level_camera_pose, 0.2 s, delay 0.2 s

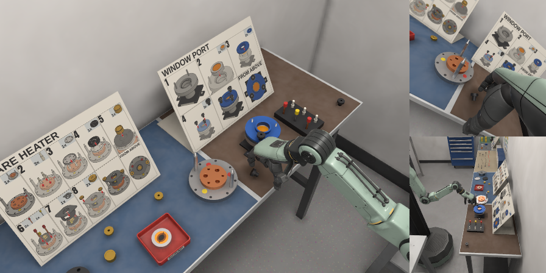R 176 968 678, 0 100 0, -64 0 77, 59, tips 20 2 150, 19 109 150, 8 52 90, -13 48 80. Camera 1899, 0 76 65, 100 0 0
R544742420500600500436500577059t500500500i500500500m500500500r500500500

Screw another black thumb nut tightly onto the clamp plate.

R544742420500600500436500577043t500510498i500483500m500499501
